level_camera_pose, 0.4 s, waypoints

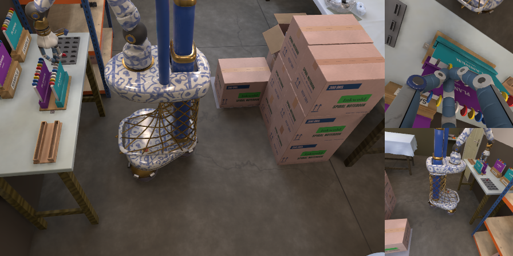R -604 979 1107, 0 100 1, 13 1 -99, 0, tips 0 -6 148, 7 4 147, -7 4 147. Base. Camera 1915, 4 80 59, 100 -6 0
R349745527500600501513501401000t500500500i500500500m500500500 B500500500

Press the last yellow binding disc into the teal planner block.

R349745527501600501513501401000t500499498i498499498m502499497
